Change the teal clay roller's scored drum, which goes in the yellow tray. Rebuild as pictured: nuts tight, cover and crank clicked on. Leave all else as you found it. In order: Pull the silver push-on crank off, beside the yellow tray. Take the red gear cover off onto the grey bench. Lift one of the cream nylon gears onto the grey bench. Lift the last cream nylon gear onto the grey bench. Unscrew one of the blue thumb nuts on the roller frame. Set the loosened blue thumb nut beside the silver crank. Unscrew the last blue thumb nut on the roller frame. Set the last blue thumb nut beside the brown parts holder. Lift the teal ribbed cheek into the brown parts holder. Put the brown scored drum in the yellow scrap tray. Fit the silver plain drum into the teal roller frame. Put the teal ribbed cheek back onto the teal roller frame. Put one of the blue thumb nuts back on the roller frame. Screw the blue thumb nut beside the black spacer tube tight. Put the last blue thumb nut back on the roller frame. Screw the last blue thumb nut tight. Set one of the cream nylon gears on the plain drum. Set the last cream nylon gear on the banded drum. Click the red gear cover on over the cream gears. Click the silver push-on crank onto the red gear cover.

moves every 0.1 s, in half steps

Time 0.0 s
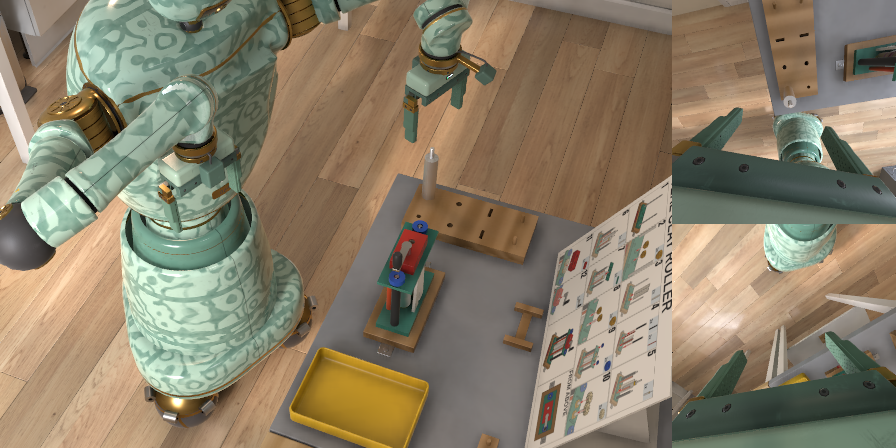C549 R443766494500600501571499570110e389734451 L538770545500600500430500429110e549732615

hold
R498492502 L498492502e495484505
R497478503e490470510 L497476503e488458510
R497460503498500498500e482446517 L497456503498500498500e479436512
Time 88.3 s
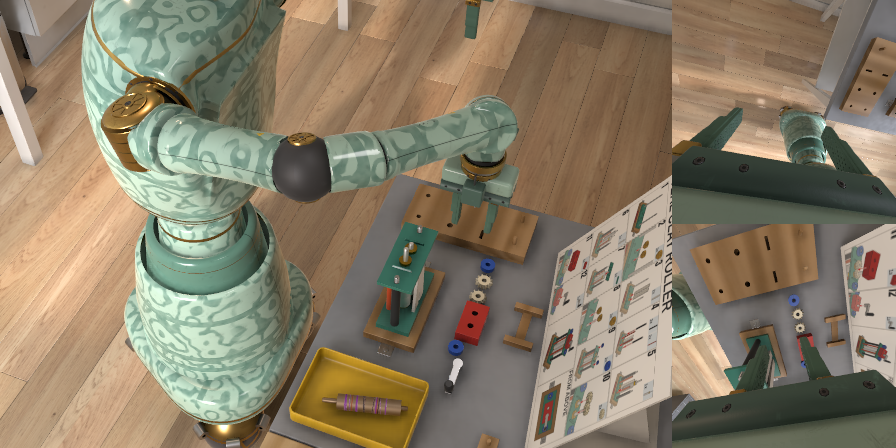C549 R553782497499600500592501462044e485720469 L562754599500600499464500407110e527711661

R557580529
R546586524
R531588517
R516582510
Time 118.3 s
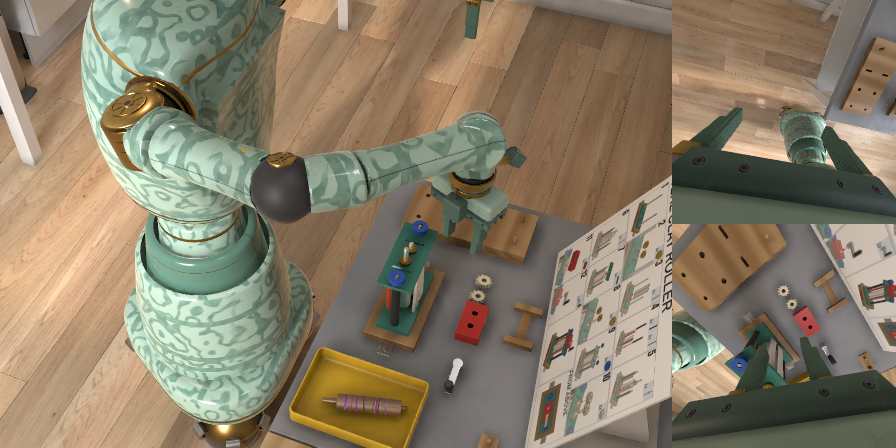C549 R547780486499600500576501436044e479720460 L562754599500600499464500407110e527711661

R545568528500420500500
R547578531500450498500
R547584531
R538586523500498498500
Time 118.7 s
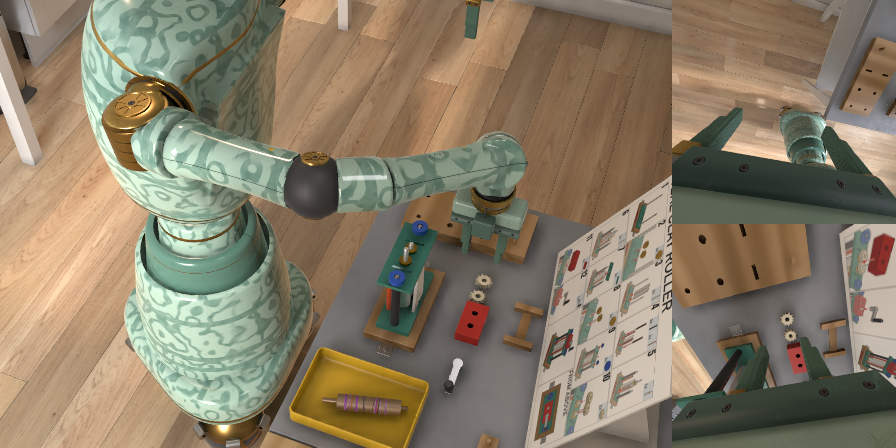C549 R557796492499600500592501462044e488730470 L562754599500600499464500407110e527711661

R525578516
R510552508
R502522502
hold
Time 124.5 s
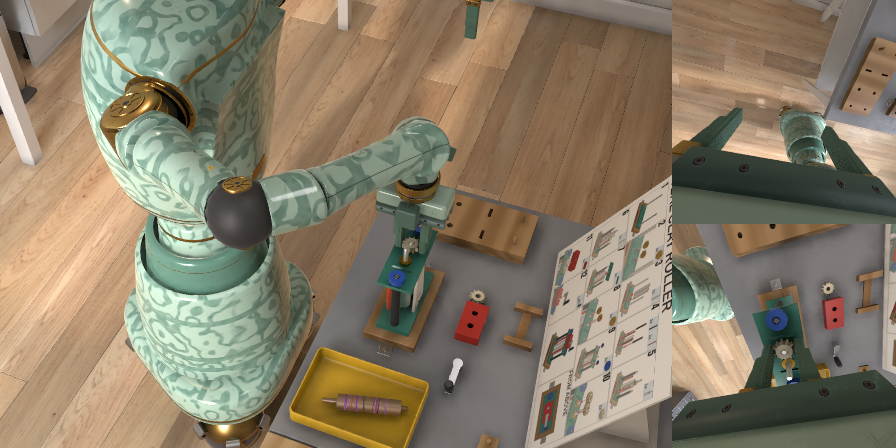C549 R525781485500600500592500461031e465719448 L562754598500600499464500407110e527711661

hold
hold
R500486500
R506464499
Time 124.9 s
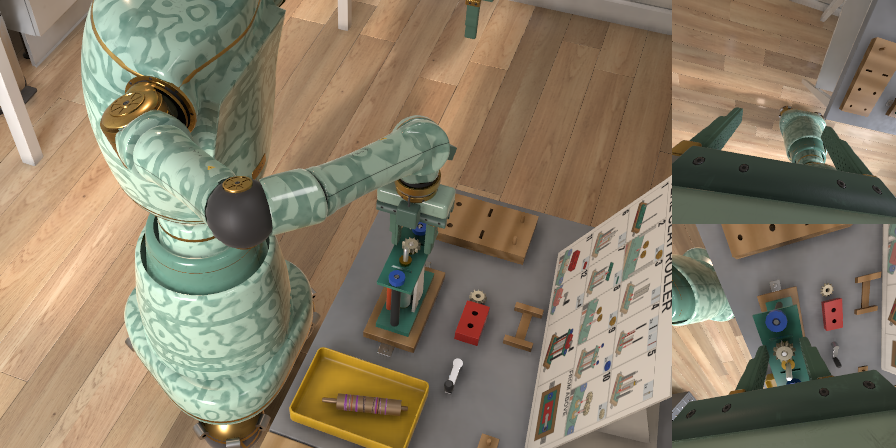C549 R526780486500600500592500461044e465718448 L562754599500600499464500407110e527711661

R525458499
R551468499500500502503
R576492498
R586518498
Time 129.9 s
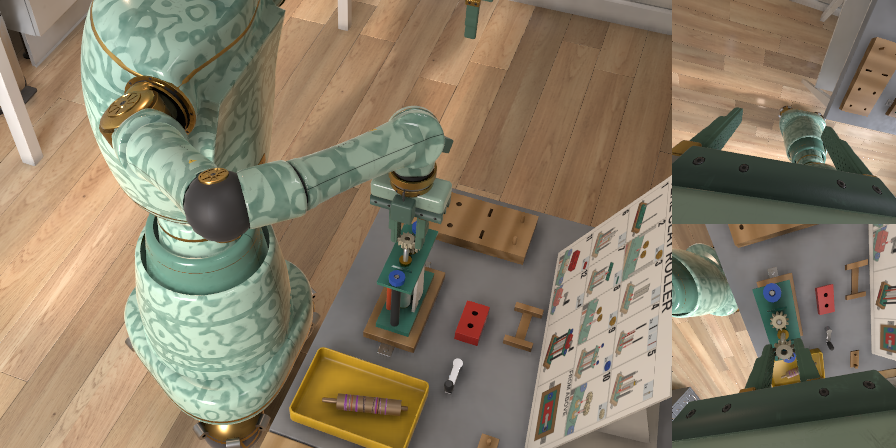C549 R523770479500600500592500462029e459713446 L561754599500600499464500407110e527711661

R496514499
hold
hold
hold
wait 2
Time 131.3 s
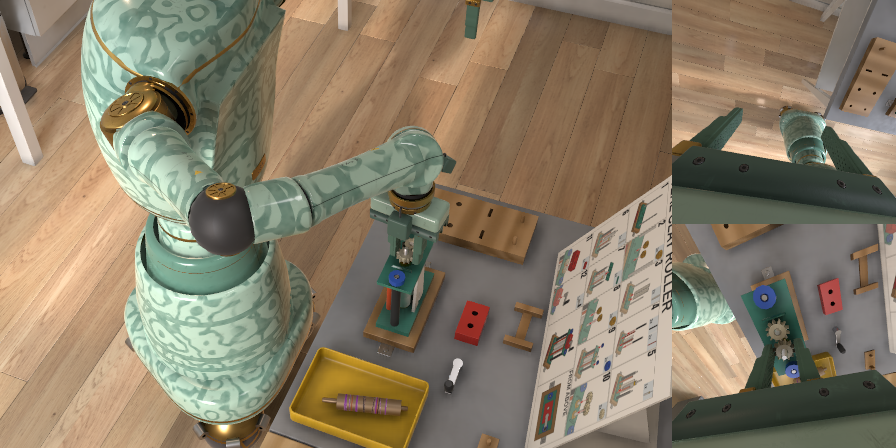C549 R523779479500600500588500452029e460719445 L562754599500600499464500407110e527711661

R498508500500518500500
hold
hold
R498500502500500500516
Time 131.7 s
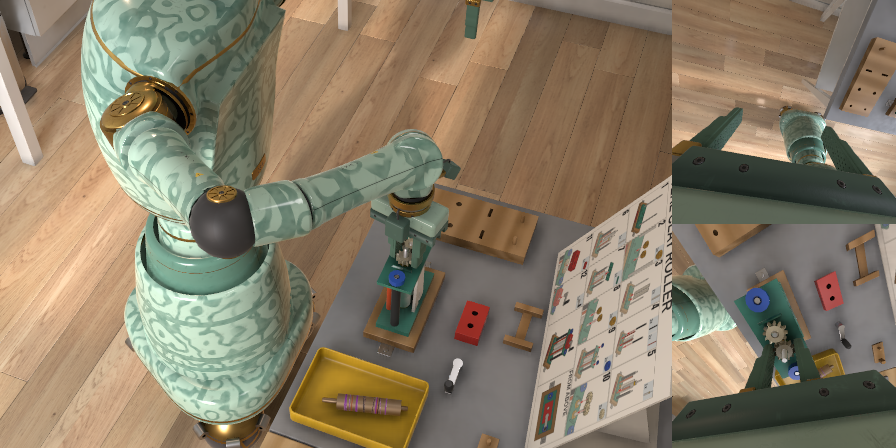C549 R523781479500600500582500443029e460720444 L562754599500600499464500407110e527711661

hold
hold
R500498500
R500494500
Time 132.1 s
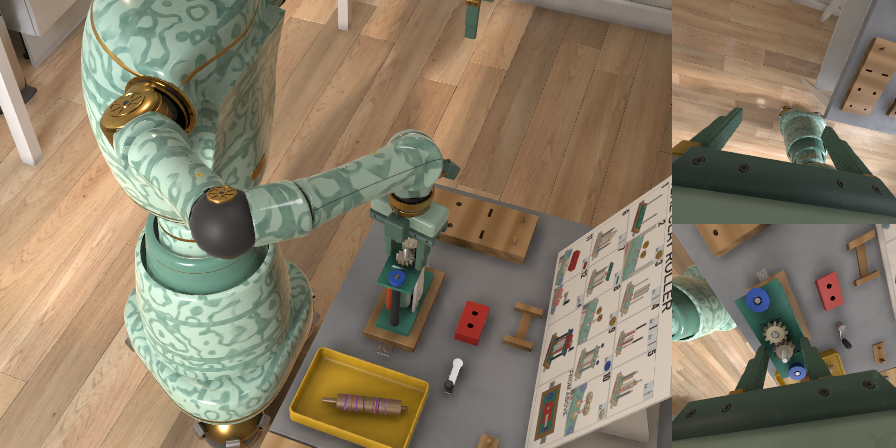C549 R523781479500600500582500443045e460720444 L562754599500600499464500407110e527711661

R500468500
R507444497498500500516
R526444493498496500500
R548462486500490500500
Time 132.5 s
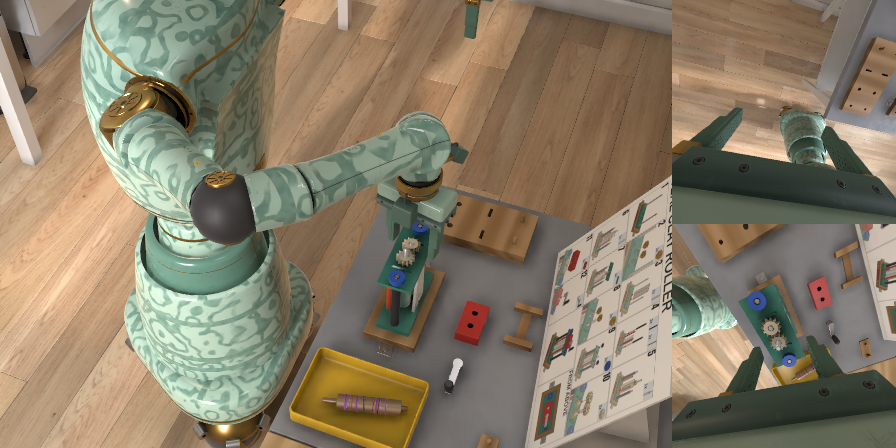C549 R526771478500600500583500445061e461715446 L561754599500600499464500407110e527711661

R572492479500486500500
R587524476500484500500
R583554477500482500500
R572574481500482500500
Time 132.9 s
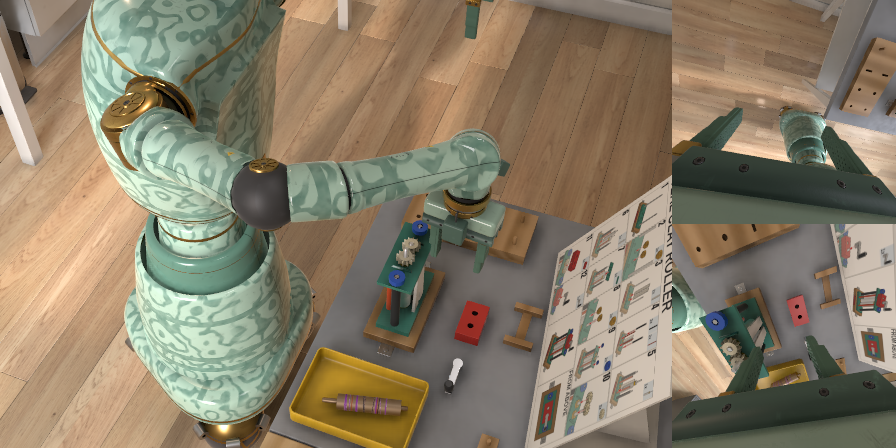C549 R544778473499600501589501455061e473718455 L562754599500600499464500407110e527711661

R554590485498486498500
R539600490498488498500
R522602494
R511596498
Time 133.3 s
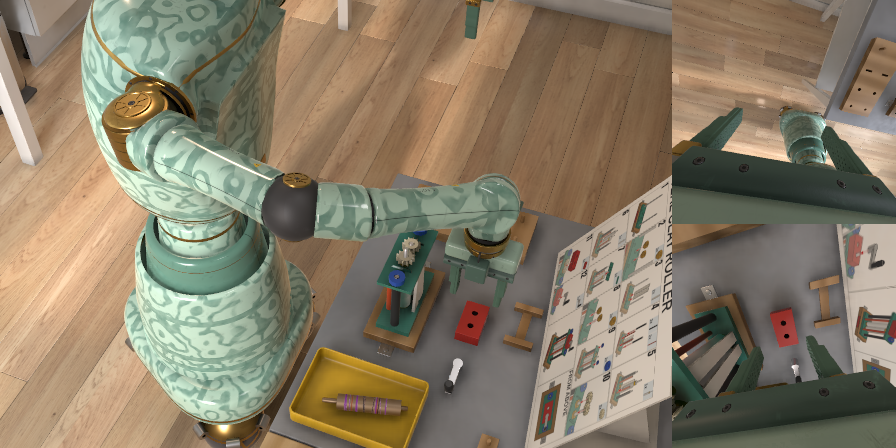C549 R552798471499600500592501461061e481730460 L562754599500600499464500407110e527711661

R502562498
R500528500
hold
hold
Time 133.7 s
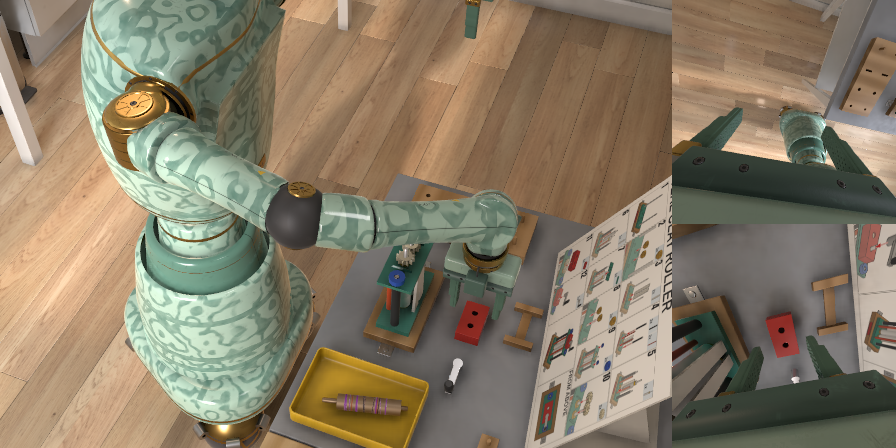C549 R552804471500600500592500461061e482735461 L562754599500600499464500407110e527711661

hold
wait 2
R498530502
R498558502500498500500
R500556502
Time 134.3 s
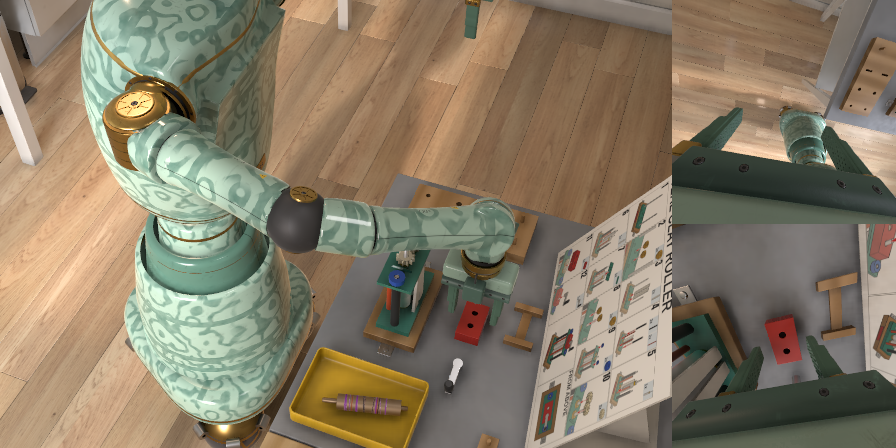C549 R552811471500600500592500461061e483739461 L562754599500600499464500407110e527711661

R500536502
R498518502
hold
hold
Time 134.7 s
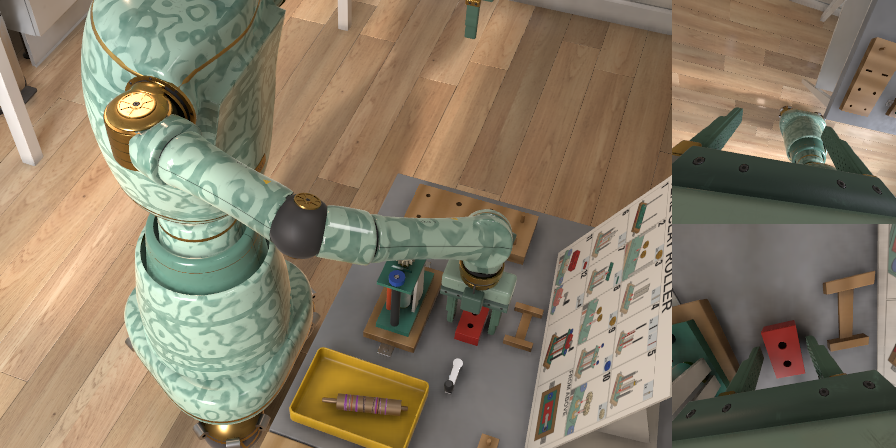C549 R552816471500600500592500462061e483742462 L562754599500600499464500407110e527711661

hold
R500498500500500500470
hold
hold
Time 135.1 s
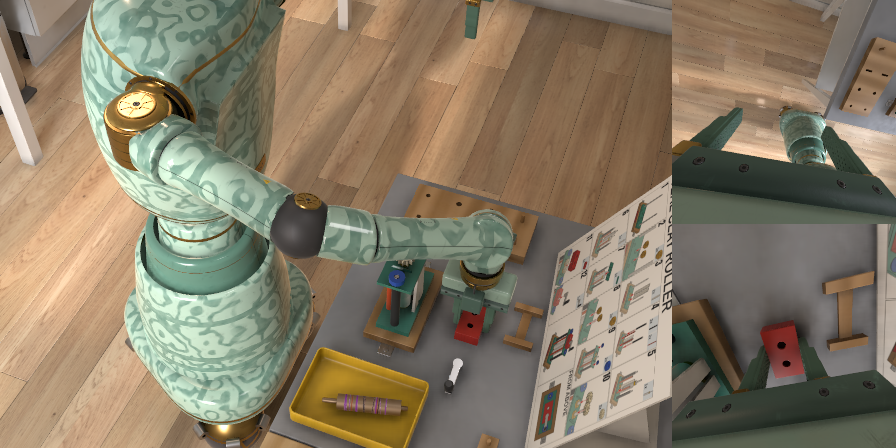C549 R552816471500600500592500462039e483742462 L562754599500600499464500407110e527711661

hold
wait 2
R498464500
R496426501
R489406504
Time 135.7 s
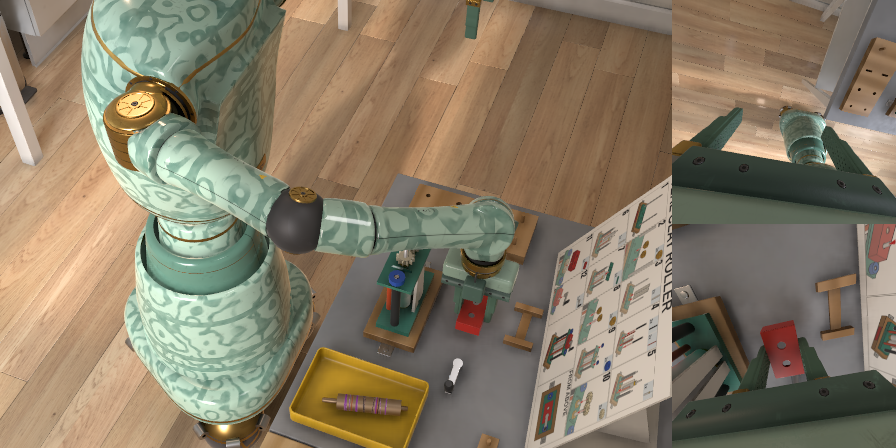C549 R551806471501600500592499462039e482737461 L562754599500600499464500407110e527711661

R480404506
R474404509500502500500
R466406513
R456410515
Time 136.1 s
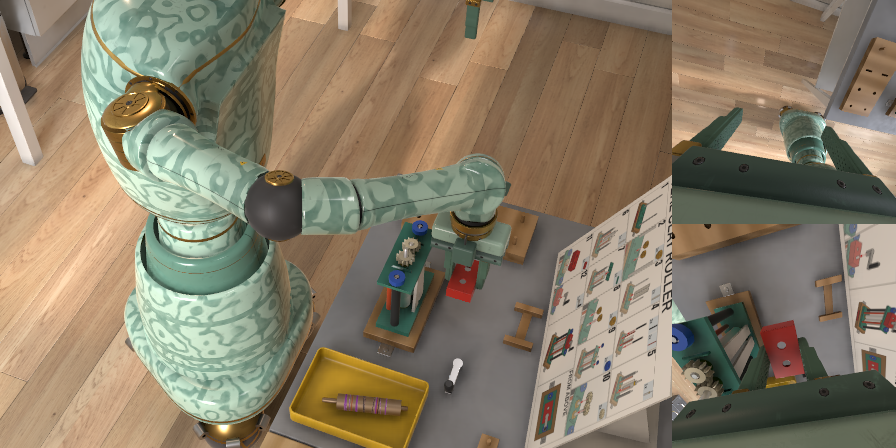C549 R545786473501600500592499461039e477725456 L562754599500600499464500407110e527711661

R449414518
R442420522502502502500
R435428525
R431444526
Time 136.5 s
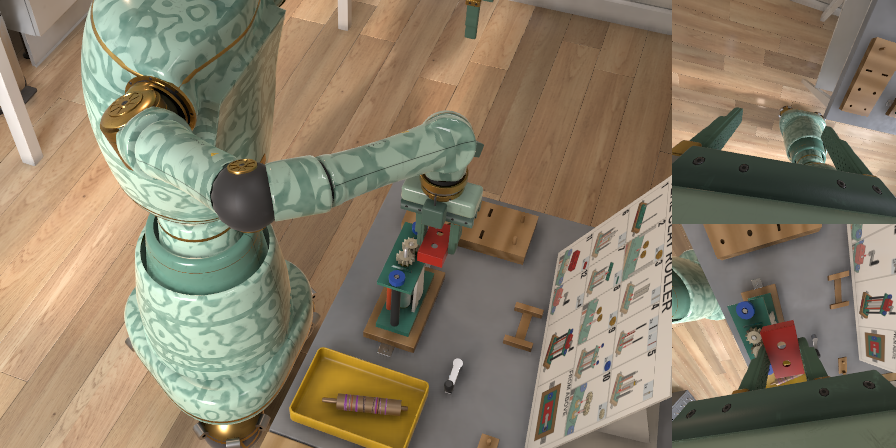C549 R532770478501600500592499461039e467714451 L562754599500600499464500407110e527711661

R433462526
R451494518
R473522511
R490526506
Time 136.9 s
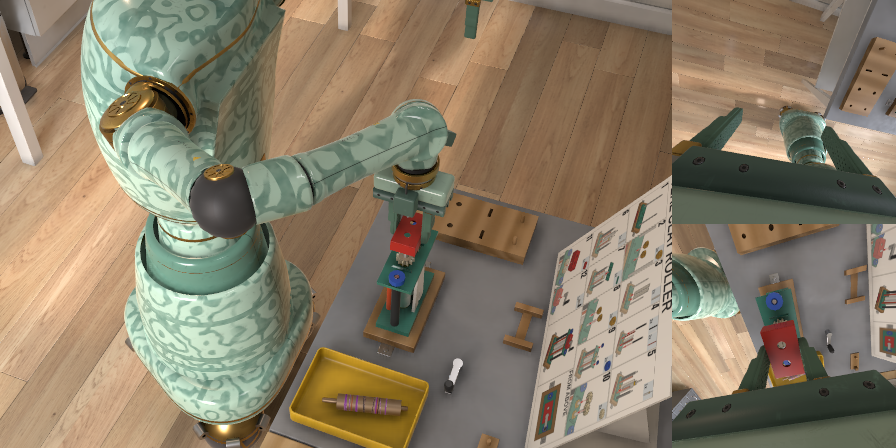C549 R524770482500600500592500461039e461713447 L562754599500600499464500407110e527711661

R498512502
hold
R498500502
hold
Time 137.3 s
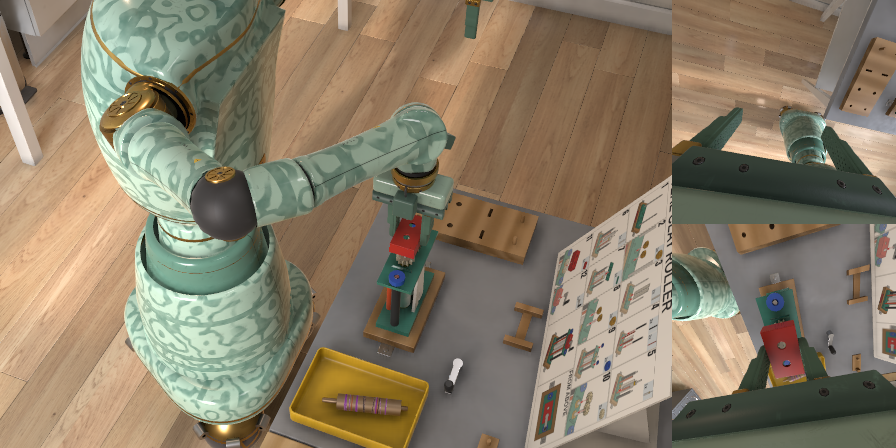C549 R524771482500600500592500461039e461714447 L562754599500600499464500407110e527711661

hold
hold
R500512502
R500524502
R500528502
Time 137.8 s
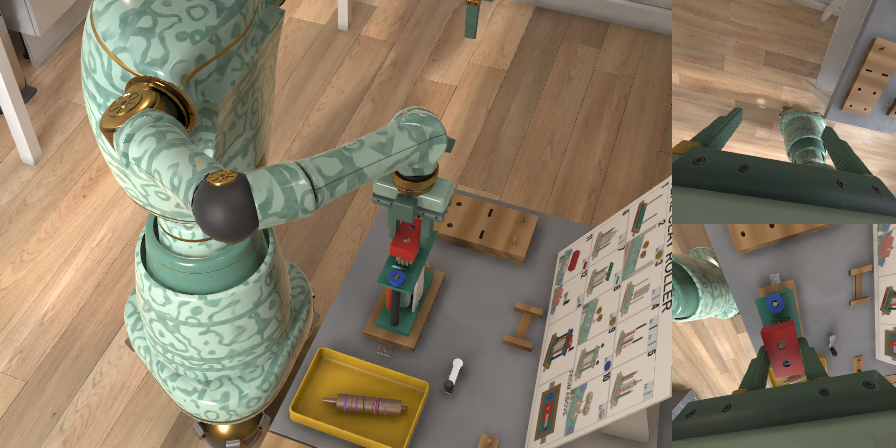C549 R524774482500600500592500461039e462715447 L562754599500600499464500407110e527711661

R500524502
R498520502
R498516502
hold
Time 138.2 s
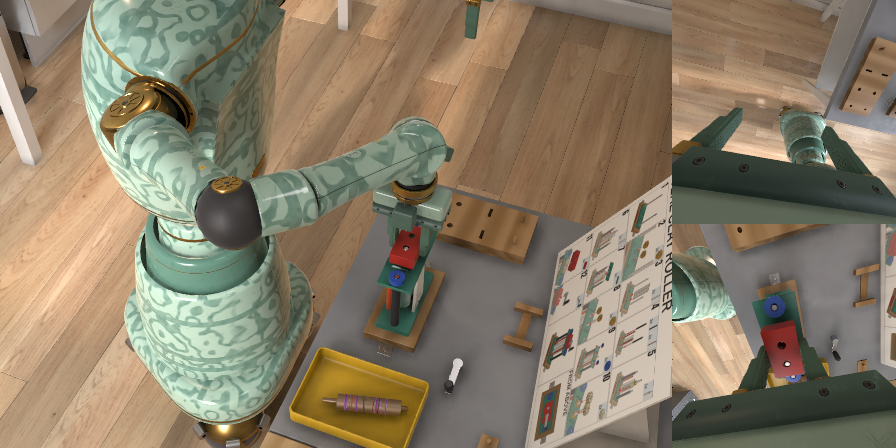C549 R524778482500600500592500461039e462718446 L562754599500600499464500407110e527711661

hold
hold
R500510500
R500520500
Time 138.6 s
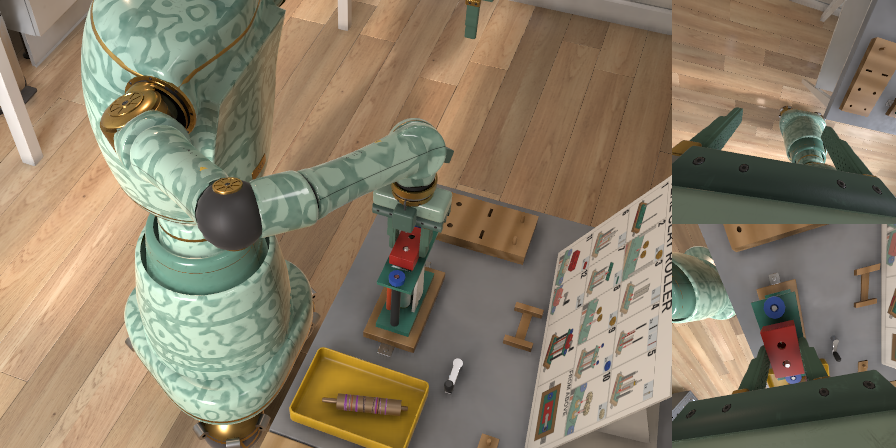C549 R524779482500600500592500461039e462718446 L562754599500600499464500407110e527711661

R498522502
R499518504
R497522503
R497528503
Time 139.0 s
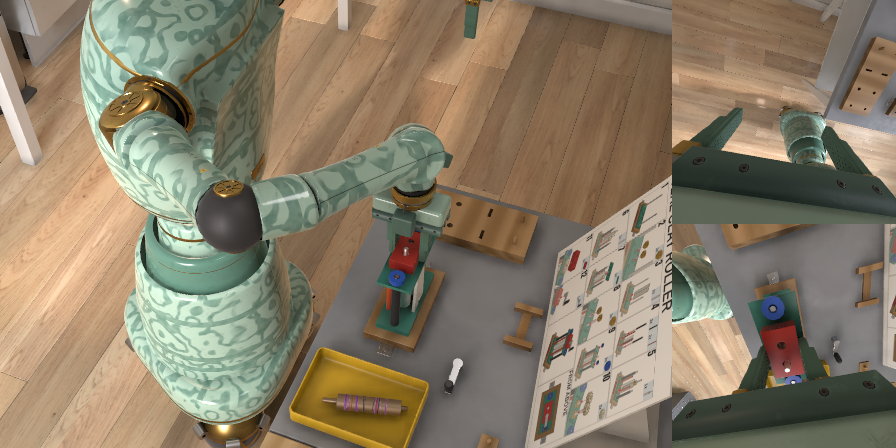C549 R524781482501600499592499461039e463719446 L561754599500600499464500407110e527711661

hold
hold
hold
R497510503
R497494503
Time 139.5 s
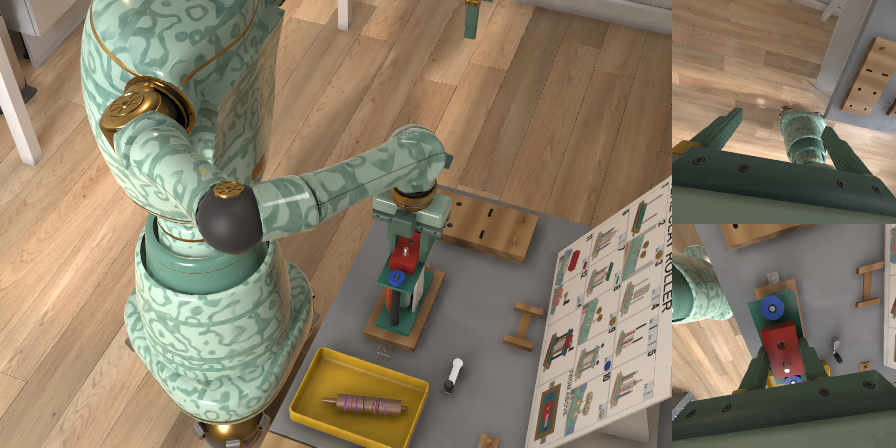C549 R524781482500600500592500461039e463719446 L562754599500600499464500407110e527711661

R499490504
hold
hold
hold
hold
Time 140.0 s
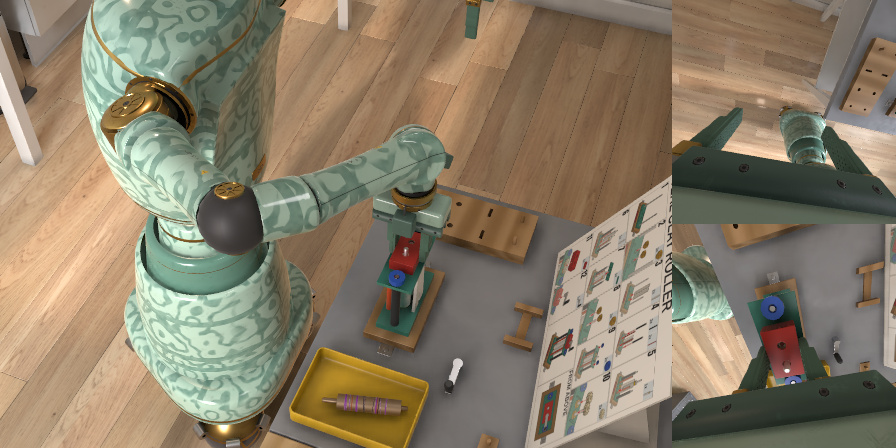C549 R524781482500600500592500461039e462719446 L562754598500600499464500407110e527711661

R499490504500500500521
hold
hold
hold
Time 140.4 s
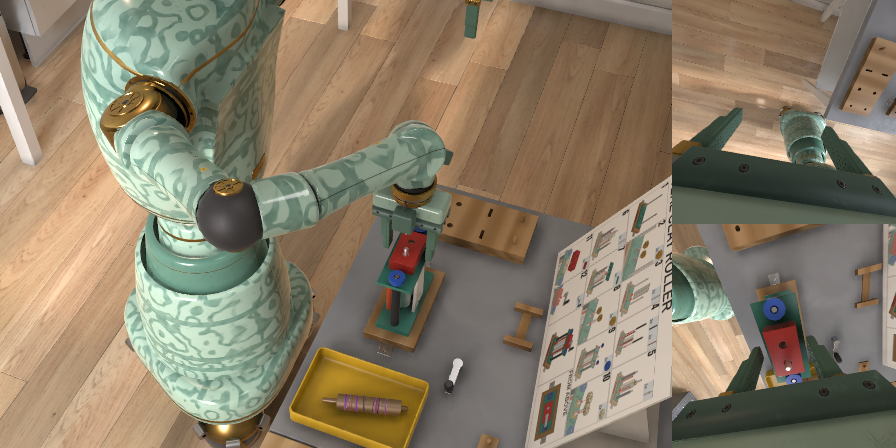C549 R524780482500600500592500461060e462719446 L562754599500600499464500407110e527711661

R498488500
R500462498
R507448487502500498474
R519454469507500497500
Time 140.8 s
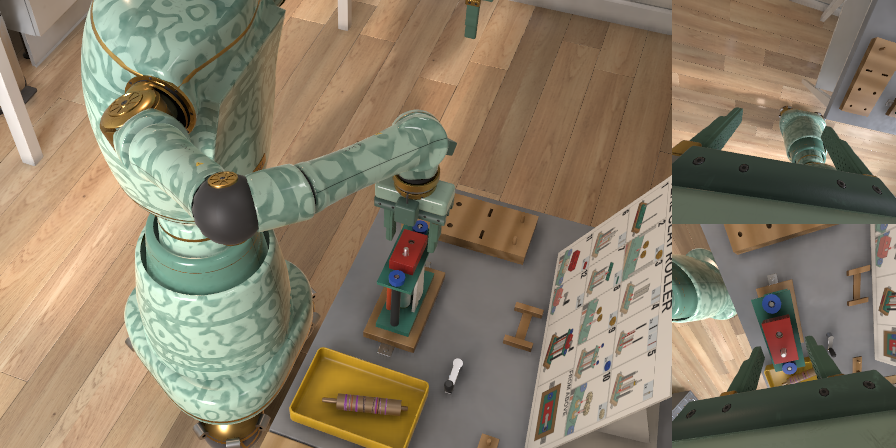C549 R525772480501600501592500461042e461715447 L562754599500600499464500407110e527711661

R532476448511500496500
R544496430513500495500
R548514422516500493500
R547532424518500494500
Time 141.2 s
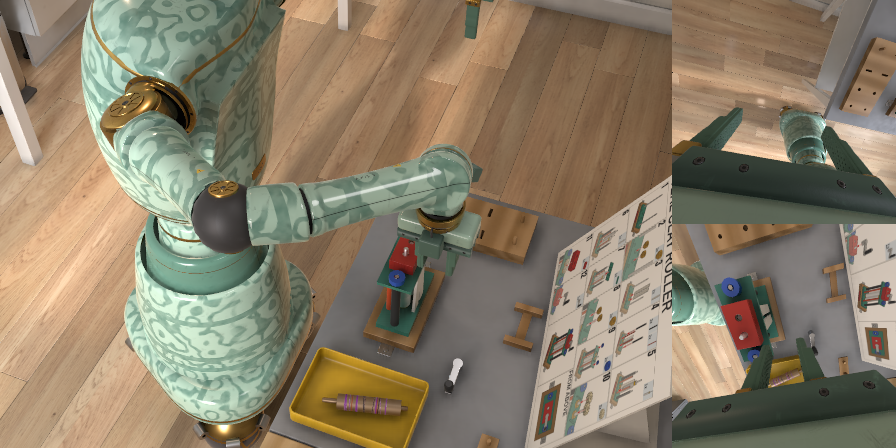C549 R535772465505599513592500461034e461718445 L562754599500600499464500407110e527711661

R543548432518498494500
R537564441516498491500
R531578451514500493500
R523588462510500494500
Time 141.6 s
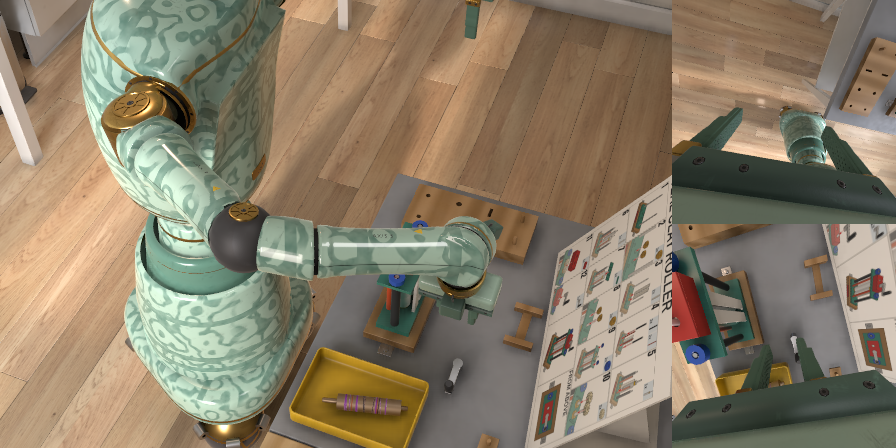C549 R542784454509597524592501461034e465729446 L562754599500600499464500407110e527711661

R515592477
R506590489500500498500
R503570497
R500536500
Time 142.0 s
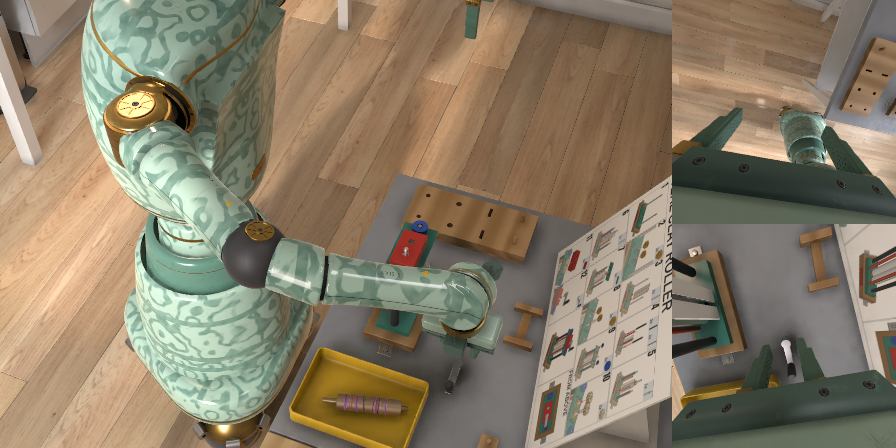C549 R544803450511596526592500462034e468739447 L562754599500600499464500407110e527711661

R500510502
hold
hold
hold
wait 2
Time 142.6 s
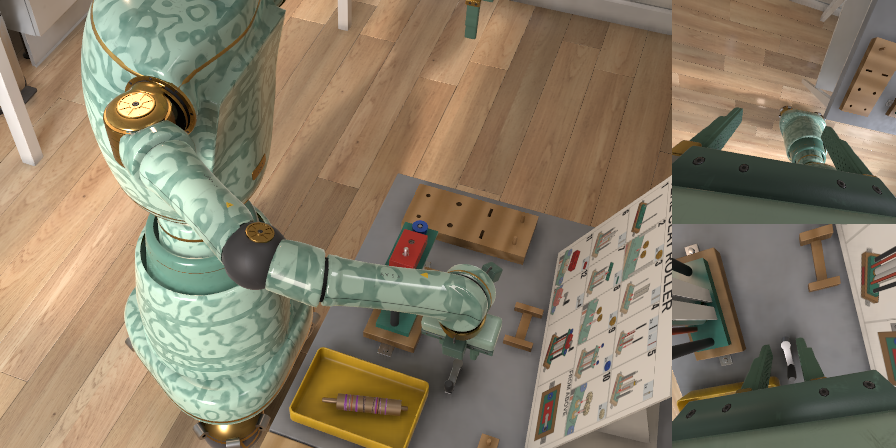C549 R544804450511596525592500461034e468740447 L562754599500600499464500407110e527711661

R498528500
R498556500500502500500
R500556502
R500538502
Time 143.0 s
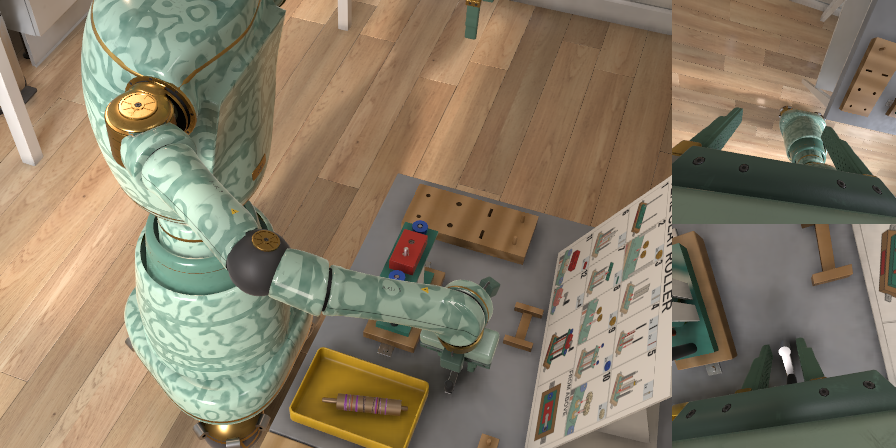C549 R544814450511596526592500461034e469745448 L562754598500600499464500407110e527711661

R498518502
R498504500
hold
hold
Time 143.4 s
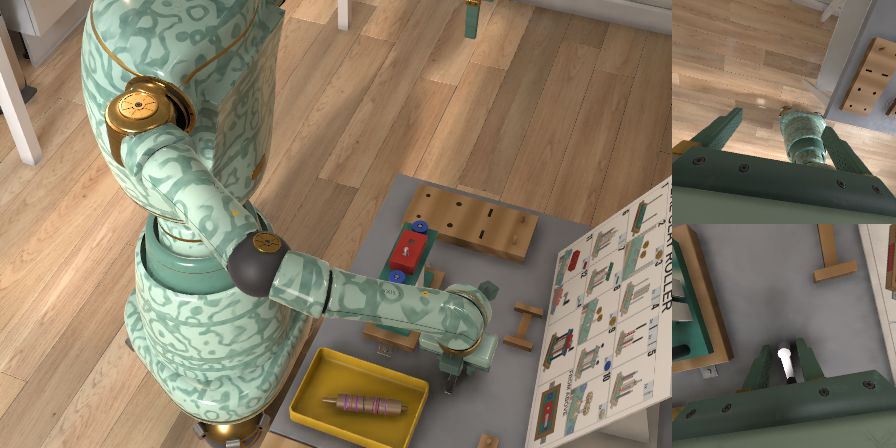C549 R544815450511596525592500460034e469746448 L562754599500600499464500407110e527711661

R500498502500500500466
hold
hold
R498500500
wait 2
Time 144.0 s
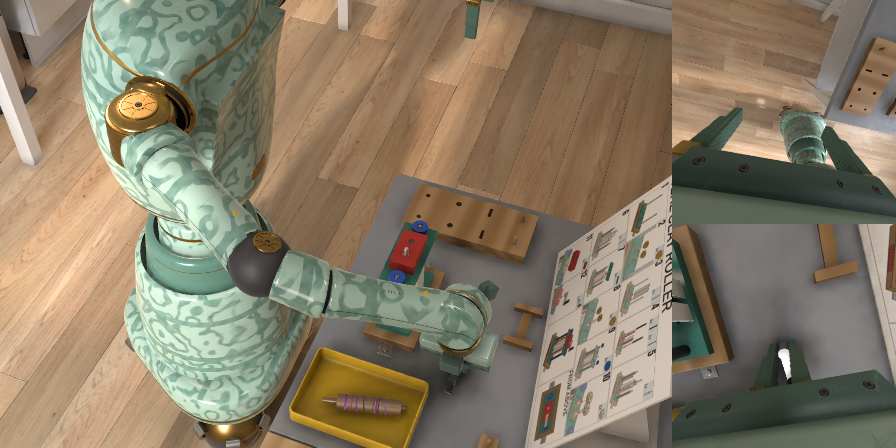C549 R544815450511596525592500460015e469746448 L562754599500600499464500407110e527711661

R498462502496500501500
R493426505493500503500
R487406514489500506500
R478408524486500507500
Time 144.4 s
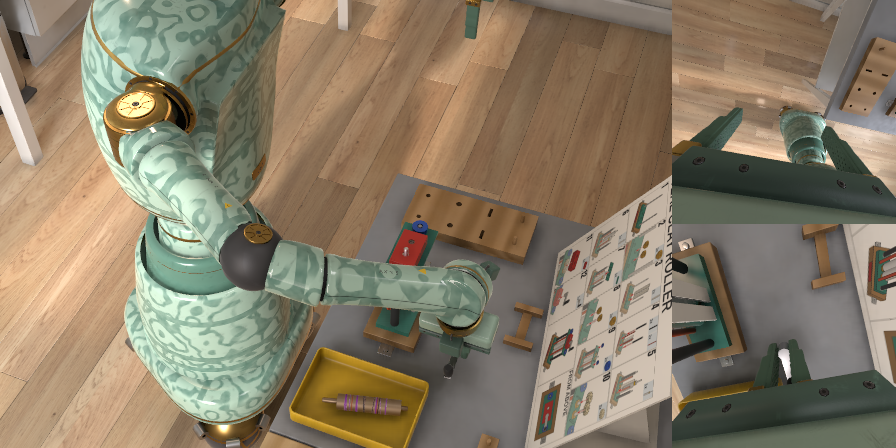C549 R543805451510597522592500460015e467738446 L562754599500600499464500407110e527711661

R472410533484500507500
R467412540486500507500
R464416545486500507500
R462420551486500507500
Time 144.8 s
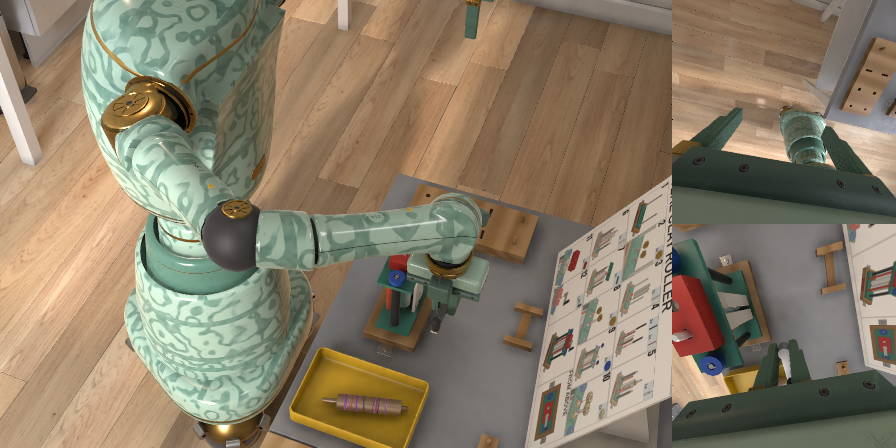C549 R536784460505599510592499461015e463725445 L562754599500600499464500407110e527711661

R458424554484500507500
R455428558486500507500
R456440562493500505500
R458454561
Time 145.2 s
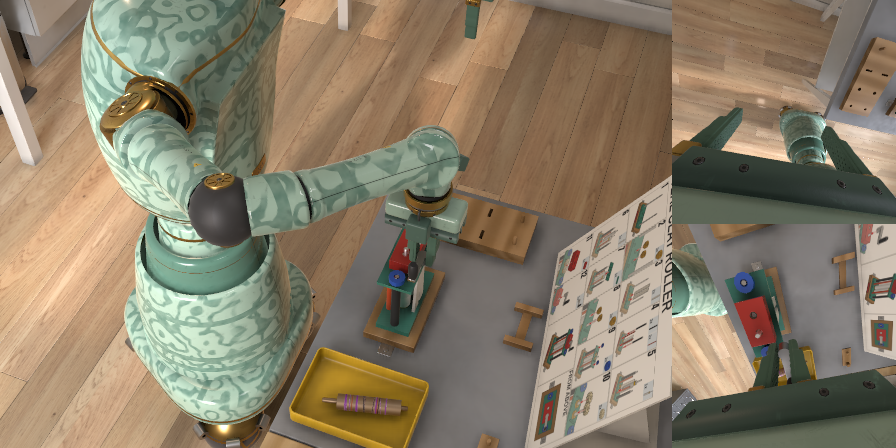C549 R527770472501600500592499461015e460714446 L562754599500600499464500407110e527711661

R468486544500500502500
R482516527
R493522513
R497512503
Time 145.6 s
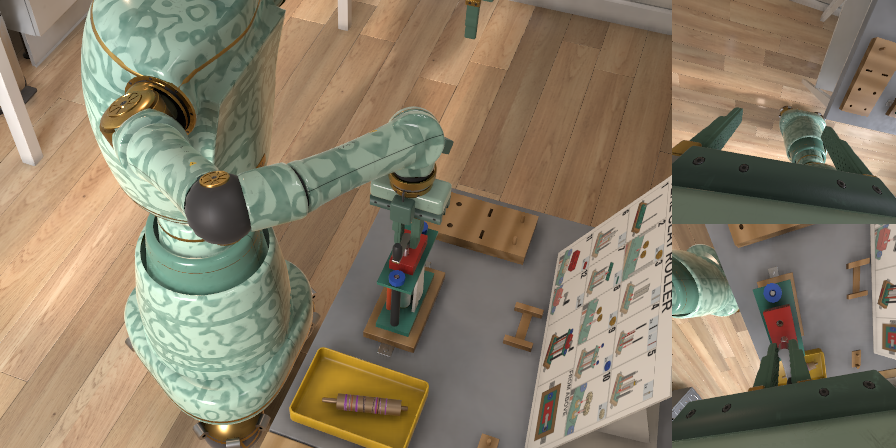C549 R523771479500600500592500461015e459714446 L562754599500600499464500407110e527711661

hold
hold
hold
hold
hold
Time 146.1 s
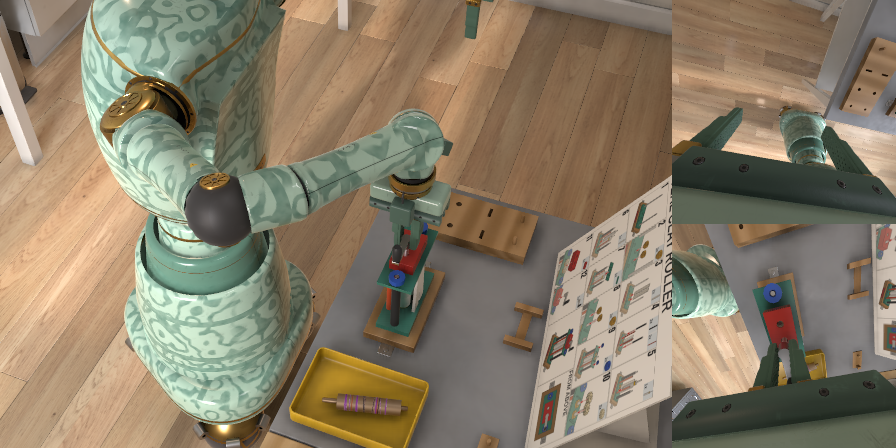C549 R522771479500600500592500461015e459715445 L562754599500600499464500407110e527711661

R500504502
R500512502
R498514502
R498510500
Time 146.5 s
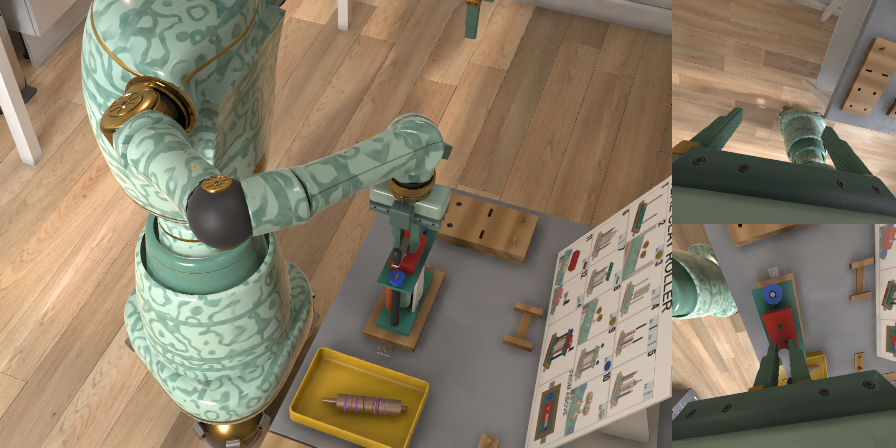C549 R522774479500600500592500461015e460716445 L562754599500600499464500407110e527711661

R498504500
hold
hold
R500506502
R500514502
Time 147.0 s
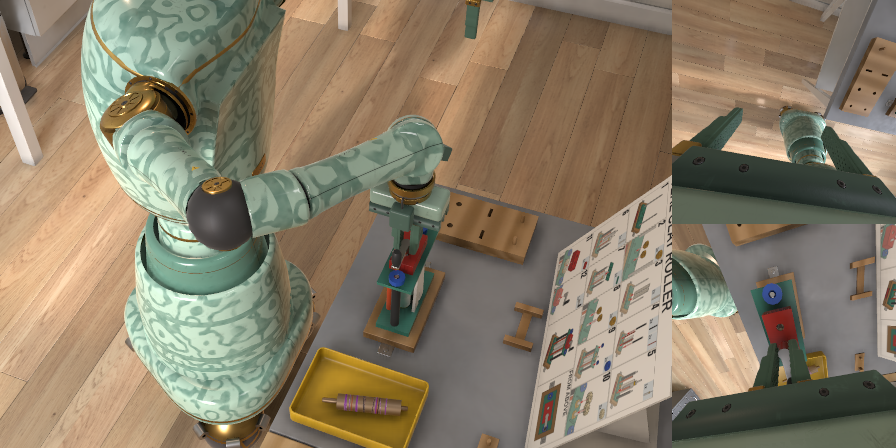C549 R522775479500600500592500461015e460716445 L562754599500600499464500407110e527711661

R498516500
R498518500500498500500
R498524500
R498528500
